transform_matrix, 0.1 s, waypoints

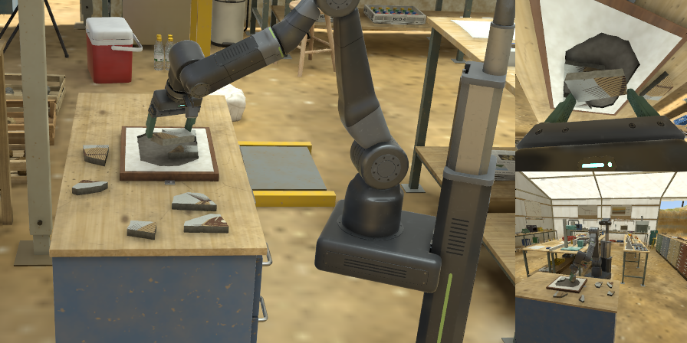R 570 92 991, 31 -29 -91, 69 73 0, 94. Base. Camera -173 1927 1770, 24 -88 -41, -95 -29 6
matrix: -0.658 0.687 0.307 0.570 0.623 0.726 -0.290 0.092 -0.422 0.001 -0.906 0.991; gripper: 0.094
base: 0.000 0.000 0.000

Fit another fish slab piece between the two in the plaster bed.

matrix: -0.502 0.835 0.225 0.573 0.762 0.550 -0.342 0.052 -0.410 0.000 -0.912 0.987; gripper: 0.083
